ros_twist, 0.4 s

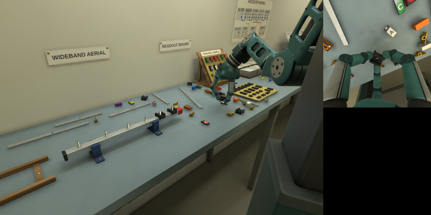R 444 206 58, 0 0 -100, -4 -100 0, 27, tips 0 -20 151, 19 11 152, -20 12 152. Base. Camera -344 186 368, 84 34 -44, 37 -93 0

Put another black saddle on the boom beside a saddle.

twist: {linear: {x: -0.006, y: 0.057, z: 0.008}, angular: {x: 0.02, y: -0.05, z: 0.65}}
gripper: {position: 0.012}
thumb: {thumb_x: 0.000, thumb_y: 0.000, thumb_z: 0.000}
index: {index_x: 0.000, index_y: 0.000, index_z: 0.000}
middle: {middle_x: 0.000, middle_y: 0.000, middle_z: 0.000}
cmd_vel: {linear: {x: 0.000, y: 0.000}, angular: {z: 0.000}}
